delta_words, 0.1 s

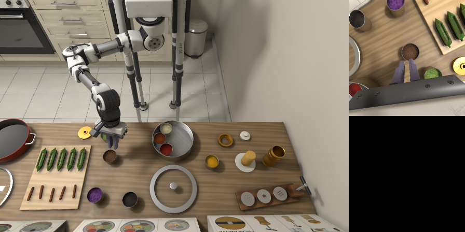R -235 793 381, -9 94 -32, -97 0 26, 14. Base. Camera 883, 2 83 56, 100 -2 0

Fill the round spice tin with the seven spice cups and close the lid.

R left 15 down 8 near 8 cw 2 tipleft 1 B500500500
